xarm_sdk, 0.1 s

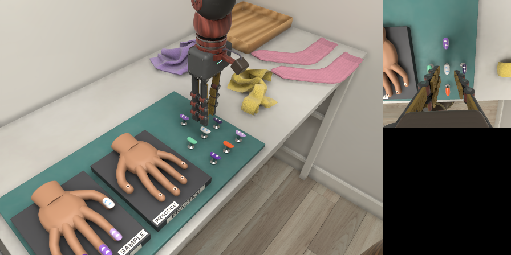R 507 -376 101, 0 1 -100, -38 -92 0, 33. Camera 358 181 586, 23 -69 -68, -94 -33 2
arm.set_servo_cartesian([506.7, -376.4, 101.4, -179.7, 0.2, -22.6])
arm.set_gripper_position(213)

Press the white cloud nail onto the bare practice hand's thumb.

arm.set_servo_cartesian([507.0, -376.6, 98.2, -179.8, -0.1, -22.7])
